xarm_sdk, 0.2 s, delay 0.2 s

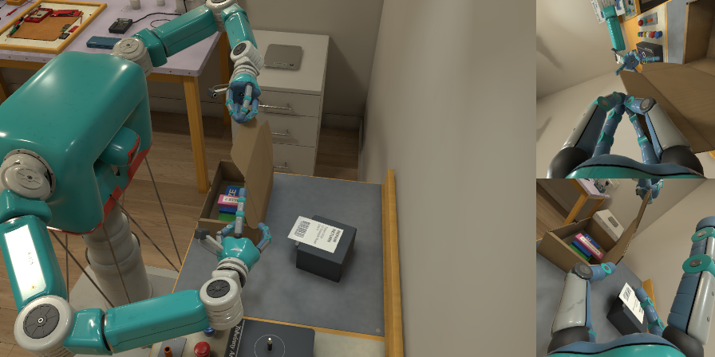R 514 -206 984, -4 99 -16, 100 5 7, 41, tips 0 -26 123, 96 0 108, 0 28 123, -93 0 112. L 439 36 1084, 16 -97 -19, -48 10 -87, 0, tips 0 4 123, 7 0 124, 0 -6 123, -5 0 122. Base. Camera 696 -844 1735, -15 72 -68, 98 21 0
right.set_servo_cartesian([514.4, -205.6, 984.0, 156.7, -79.7, 116.1])
right.set_gripper_position(276)
right.move_thumb(0.0, -26.3, 123.2)
right.move_index(96.2, 0.0, 108.5)
right.move_middle(0.0, 28.1, 123.1)
right.move_ring(-92.5, 0.0, 111.8)
left.set_servo_cartesian([439.3, 36.3, 1084.0, -102.5, -26.6, -165.0])
left.set_gripper_position(0)
left.move_thumb(0.0, 3.6, 123.1)
left.move_index(6.5, 0.0, 124.3)
left.move_middle(0.0, -5.8, 123.3)
left.move_ring(-4.9, 0.0, 122.2)
base.move(0.0, 0.0, 0.0)

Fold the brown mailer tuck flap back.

right.set_servo_cartesian([516.1, -205.0, 983.6, 157.1, -79.7, 115.6])
right.set_gripper_position(180)
right.move_thumb(0.0, -18.3, 123.1)
right.move_index(96.7, 0.0, 108.8)
right.move_middle(0.0, 20.4, 123.1)
right.move_ring(-96.3, 0.0, 108.2)
left.set_servo_cartesian([425.5, 38.1, 1051.3, -100.3, -10.4, -162.9])
left.move_thumb(0.0, -13.8, 110.8)
left.move_index(-21.7, 0.0, 104.0)
left.move_middle(0.0, 19.2, 104.7)
left.move_ring(17.3, 0.0, 105.1)
base.move(0.2, 0.0, 0.0)
